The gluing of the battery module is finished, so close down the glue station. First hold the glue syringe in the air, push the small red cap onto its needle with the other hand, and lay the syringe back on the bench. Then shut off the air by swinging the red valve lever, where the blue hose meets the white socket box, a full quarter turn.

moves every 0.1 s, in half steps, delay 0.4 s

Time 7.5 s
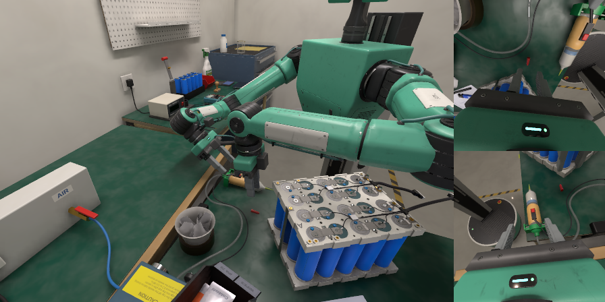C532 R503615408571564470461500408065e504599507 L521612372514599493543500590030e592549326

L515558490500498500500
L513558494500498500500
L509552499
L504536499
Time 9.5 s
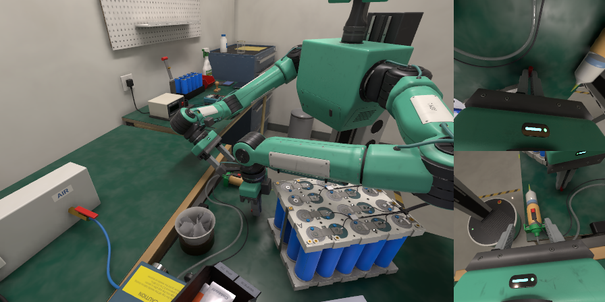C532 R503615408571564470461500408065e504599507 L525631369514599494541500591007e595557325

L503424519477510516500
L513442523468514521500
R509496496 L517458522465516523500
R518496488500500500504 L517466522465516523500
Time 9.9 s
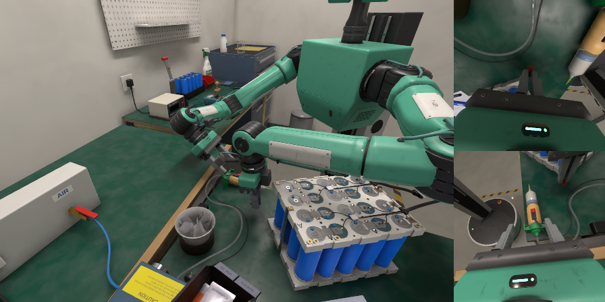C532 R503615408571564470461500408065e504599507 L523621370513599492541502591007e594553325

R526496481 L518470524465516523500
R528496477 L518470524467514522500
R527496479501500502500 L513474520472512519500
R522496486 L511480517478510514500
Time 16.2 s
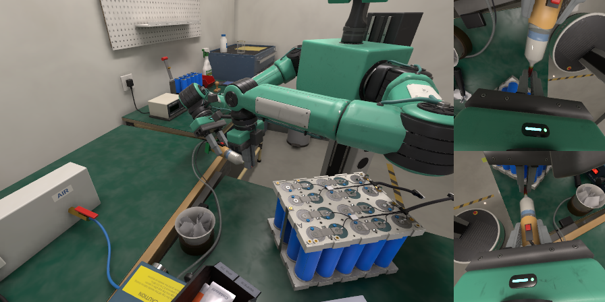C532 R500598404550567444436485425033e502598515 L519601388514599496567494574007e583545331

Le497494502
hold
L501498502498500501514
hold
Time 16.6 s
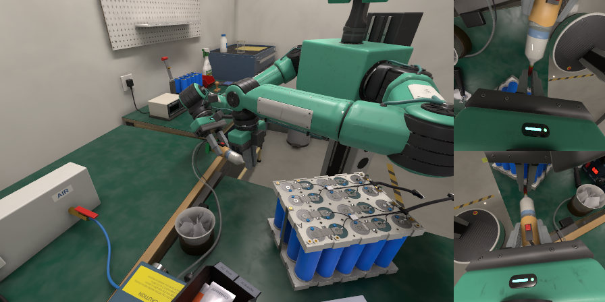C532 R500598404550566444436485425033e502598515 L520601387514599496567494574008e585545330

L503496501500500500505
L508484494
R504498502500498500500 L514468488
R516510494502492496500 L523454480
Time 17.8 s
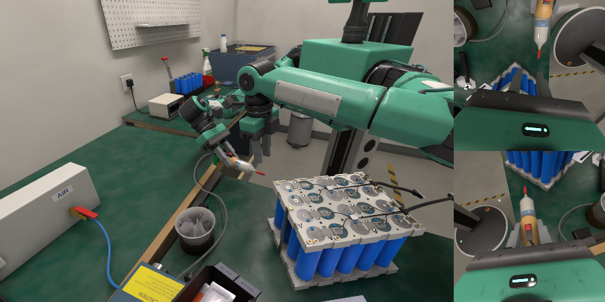C532 R509607399563566459450494413033e505598505 L526588379514599496567494574030e594539326

R502528503 L395492472498498526500
R501510502 L395492469498498526500
R501502502500500500533 L394492470498498526504
L392494471499498527500
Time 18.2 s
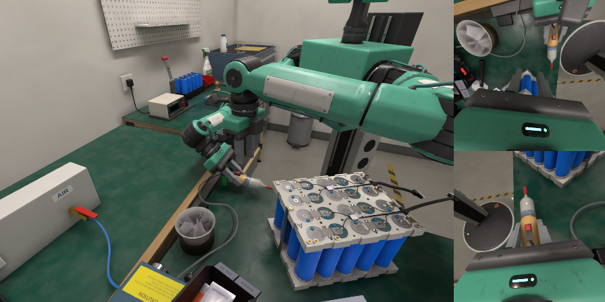C532 R514622396571564471462500408033e509601498 L511586374503600495566502575033e589538328

L392496471499498527500
L394496470497498528500e460508527
R499494503 L395496472498498530500e463508527
R496480505 L395498472499498532500
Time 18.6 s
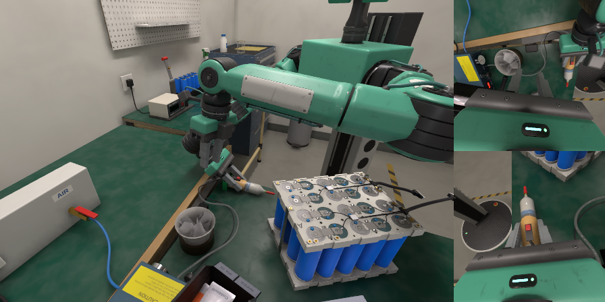C532 R515626396571564471463500407045e510602498 L488585368485599494563514576036e581539333

R490460507 L394502470499498534503
R476438511500500500503 L392508471498496537500
R463424517 L396516473501496540500
R453418524 L399528474501498545500
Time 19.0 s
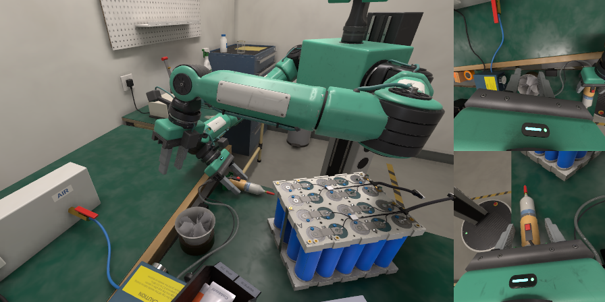C532 R514626396571564471463500407066e510602498 L464585361466594493558527577037e573541338

R450420533 L410540476501498548500
R466430554e479480530 L440546485499498534500
R484442578e476492564 L468546495501500519500
R507460594e473498590 L488526501500500507500
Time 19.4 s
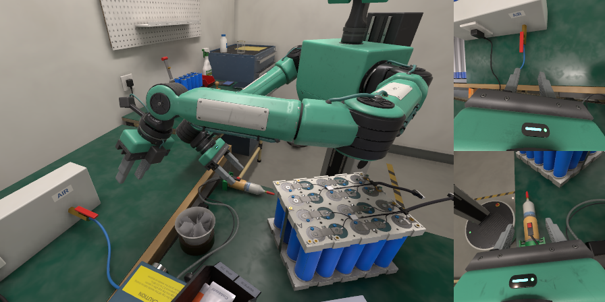C532 R509614398571564471462500407069e506596498 L441587354443582492547540578040e565547344

R520470602
R524478602499500498500e486508601
R524478602e486496605
R525478603e494498600
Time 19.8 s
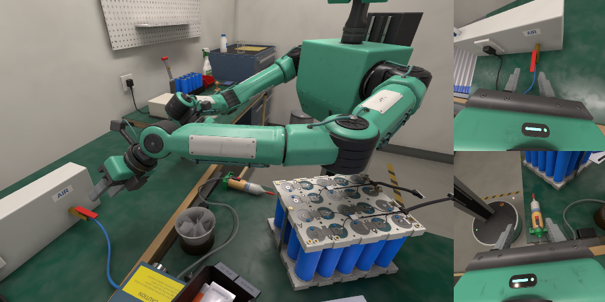C532 R502600409571564471462500407069e501591506 L426597350425566492536549579040e561557348

R526478600e502504590
R525478599
R525478599
R521482582
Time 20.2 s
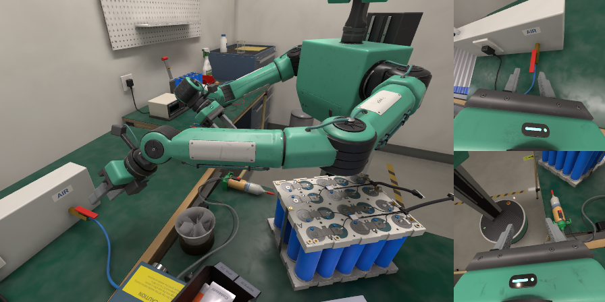C532 R506594431571564471462500408069e496591530 L426598350425566492535550579040e561558348

R515488559
R509492532
R505498511
hold
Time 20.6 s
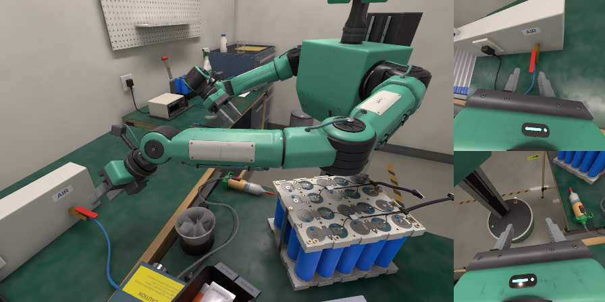C532 R511589453571564470462499408069e498592550 L426598350425566492535550579040e561558348

hold
R503498501
hold
hold
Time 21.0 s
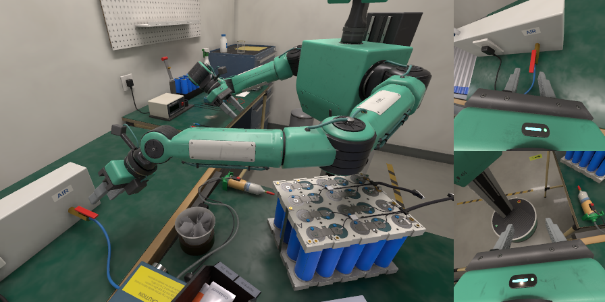C532 R513588461571564471462500407069e499591557 L426598350425566492535550579040e561558348

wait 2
R503498501 L496514498500500500495
L487530494500500500487
L475546495
L469550494499500503497
L471544496
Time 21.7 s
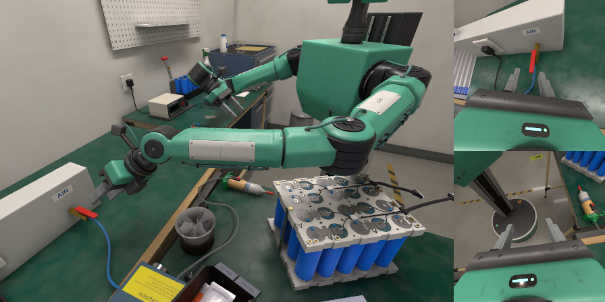C532 R513588461571564471462500407069e499591557 L426598350425566492535550579040e561558348

L476530497
R503498501 L488514501
L498502501500498500476
hold
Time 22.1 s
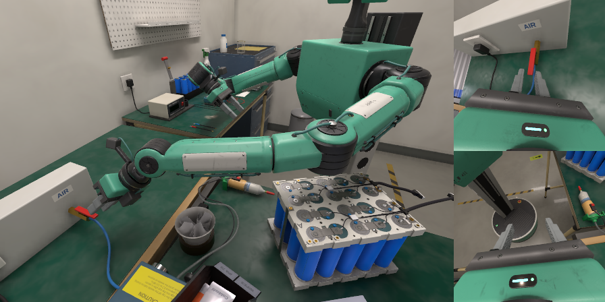C532 R513588461571564471462500407069e499591557 L420608349425565492535550579024e556563355

L504496499
hold
L506496501503496501500
L509496513521478498500
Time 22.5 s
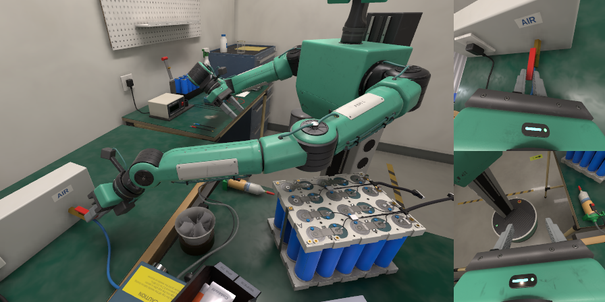C532 R513588461571564471462500407069e499591557 L417612348425565492535550579014e551566362

L512498526538458496500
L511498534548450499500
L506498537551448504500
L502498539552448506500
L496498541552448509500
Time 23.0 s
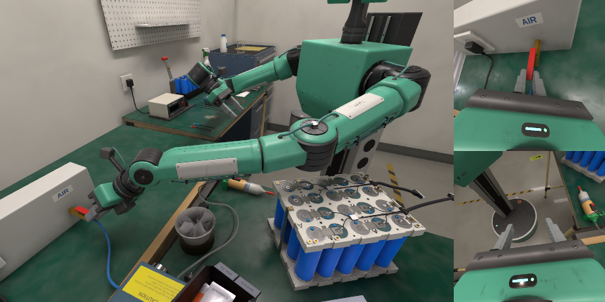C532 R513588461571564471462500407069e499591557 L417612349426567491531546583015e551565362

L492496542548448511500
L487496542548448514500
R500500500 L483496540549450516500
R500500500 L478498539551452519500
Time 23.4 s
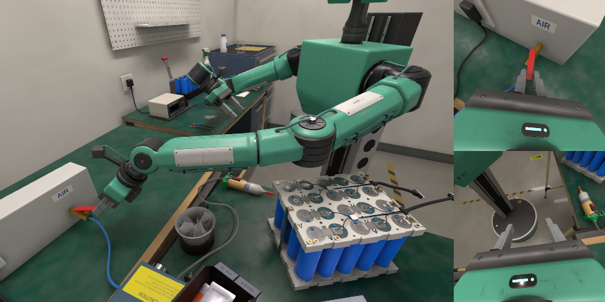C532 R513588460571564471462500407069e499591557 L418612354430571487495514599014e550564363

L474498537549454523500
R499498503 L469498533547456527500
L467498529544458531500
L463498527544462533500
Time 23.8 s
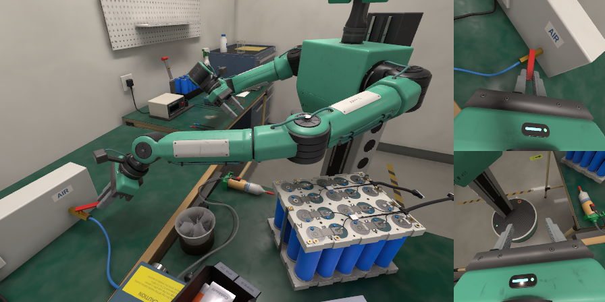C532 R513588460571564471462500407069e499591557 L417612360431570481456481588014e548564367

L461498524538466535500
L463496517529470533500
L471496514517486522500
hold
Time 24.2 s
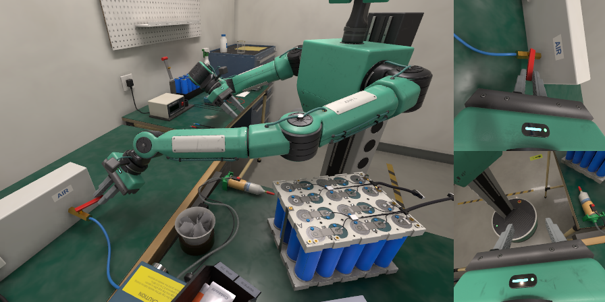C532 R514588461571564471462500407069e499591557 L413612364428565475434448555015e545566372

L478496510504500507500
hold
L477496513
R498502501 L478496510
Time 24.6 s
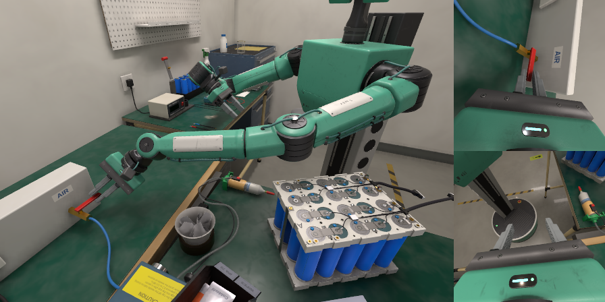C532 R514587460571564471462500407069e499591557 L410612365423557470436428527014e544570376

L481496511
L490496507
L499496503502500503514
R501498502 L501496502
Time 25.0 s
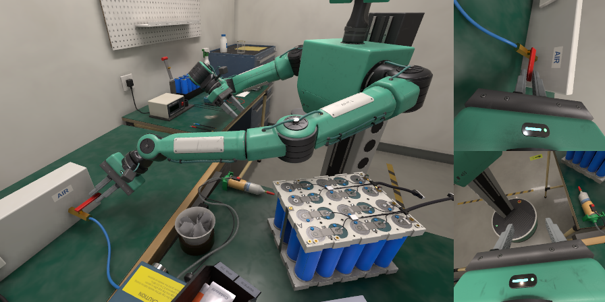C532 R514587460571564471462500407069e499591557 L410612365423556471437427526013e544570375

L501498502503498501500
L509496499
L512494497
L520488501
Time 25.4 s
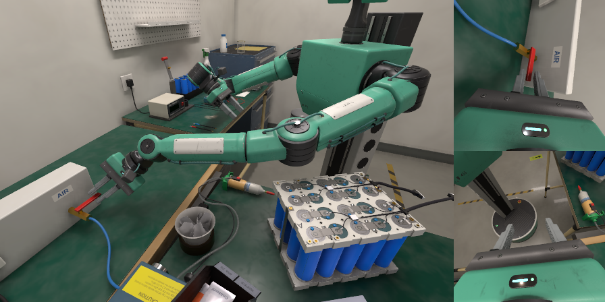C532 R513588461571564471462500407069e499592557 L409612366422555472438426526027e545570373

L527480511
L536464514
L542450520500500500506e520480458
L543440517e521470460
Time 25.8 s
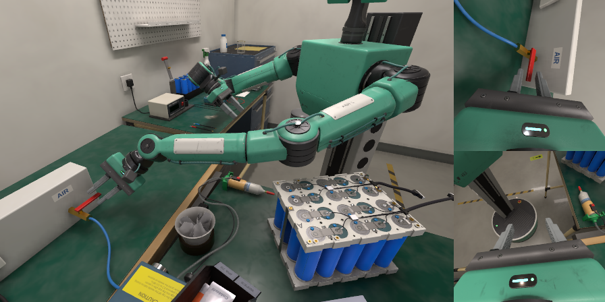C532 R513588460571564471462500407069e499591557 L410611365422556471438426525027e546570372

L542436516e520474465
L534444511e518480473
L524458508
L513478506
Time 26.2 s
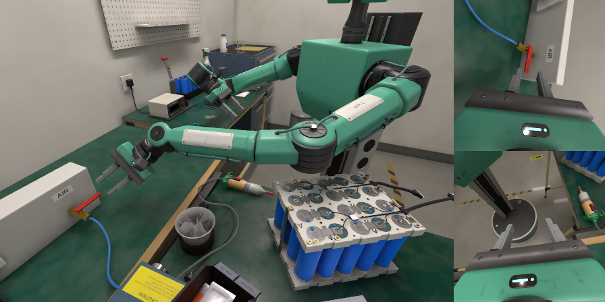C532 R513588461571564471462500407069e499591557 L418603369422555471438425525033e551568362

hold
hold
hold
hold
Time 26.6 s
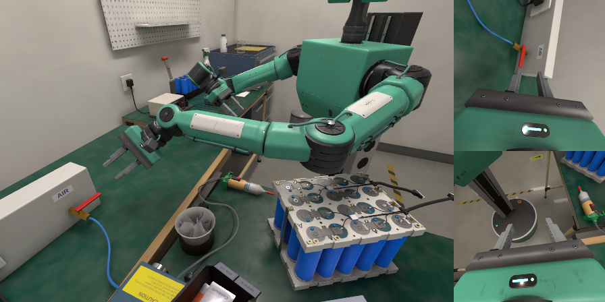C532 R513588461571564471462500407069e500591557 L424593371422556471438426525033e556563355

hold
hold
hold
hold
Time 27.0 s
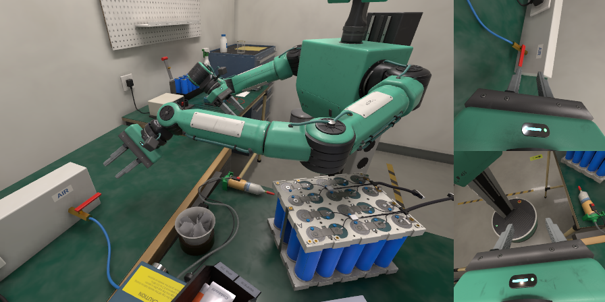C532 R513588461571564471462500407069e500591557 L424593371422556471438426525033e556562355

hold
hold
hold
hold
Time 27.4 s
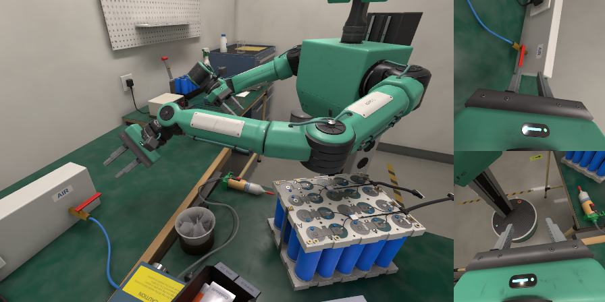C532 R513588461571564471462500407069e499591557 L424593371422556471438426525033e556562355

done
